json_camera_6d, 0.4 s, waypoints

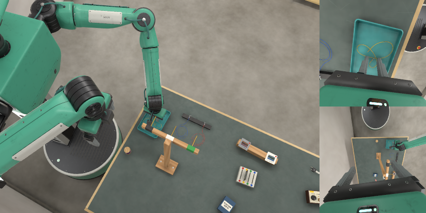R -170 54 819, 2 38 92, 31 -88 36, 110. L -26 62 1487, -1 43 90, -89 -41 18, 26. Camera 1420, -2 -38 -92
{"right": {"position": [-0.170, 0.054, 0.819], "rotation": [-0.952, -0.276, 0.130, 0.305, -0.882, 0.358], "gripper": 0.110}, "left": {"position": [-0.026, 0.062, 1.487], "rotation": [-0.452, 0.804, -0.386, -0.892, -0.414, 0.183], "gripper": 0.026}}

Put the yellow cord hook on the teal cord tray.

{"right": {"position": [-0.170, 0.054, 0.819], "rotation": [-0.952, -0.276, 0.131, 0.305, -0.882, 0.358], "gripper": 0.110}, "left": {"position": [-0.026, 0.037, 1.438], "rotation": [-0.453, 0.804, -0.386, -0.892, -0.411, 0.189], "gripper": 0.073}}
